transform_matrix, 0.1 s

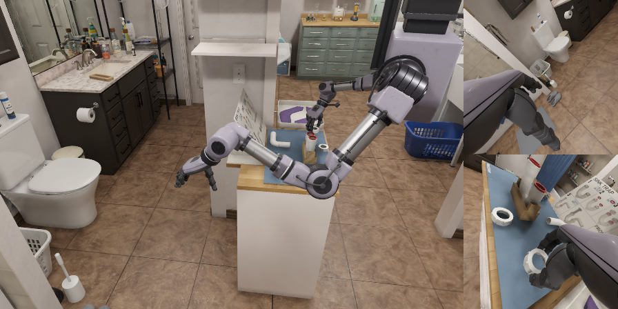R 335 -525 59, 0 0 -100, 51 86 0, 45, tips 14 17 124, 23 78 125, 5 77 125, -12 42 56, -28 39 51. L 593 425 264, 0 0 -100, -100 0 0, 96, tips 15 12 123, 26 -105 124, 5 -106 125, -16 -106 122, -40 -102 103. Base. Camera 158 1151 919, 33 -77 -54, -92 -38 -2
right matrix: -0.862 0.507 0.001 0.335 0.507 0.862 -0.001 -0.525 -0.002 0.000 -1.000 0.059; gripper: 0.045; thumb: 0.014 0.017 0.124; index: 0.023 0.078 0.125; middle: 0.005 0.077 0.125; ring: -0.012 0.042 0.056; little: -0.028 0.039 0.051
left matrix: 0.000 -1.000 0.000 0.593 -1.000 0.000 0.000 0.425 0.000 0.000 -1.000 0.264; gripper: 0.096; thumb: 0.015 0.012 0.123; index: 0.026 -0.105 0.124; middle: 0.005 -0.106 0.125; ring: -0.016 -0.106 0.122; little: -0.040 -0.102 0.103
base: 0.000 0.000 0.000

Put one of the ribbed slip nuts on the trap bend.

right matrix: -0.883 0.469 0.001 0.330 0.469 0.883 -0.001 -0.514 -0.002 0.000 -1.000 0.065; gripper: 0.030; thumb: 0.016 0.037 0.120; index: 0.022 0.067 0.124; middle: 0.005 0.068 0.122; little: -0.027 0.039 0.051
left matrix: 0.000 -1.000 0.000 0.592 -1.000 0.000 0.000 0.425 0.000 0.000 -1.000 0.264
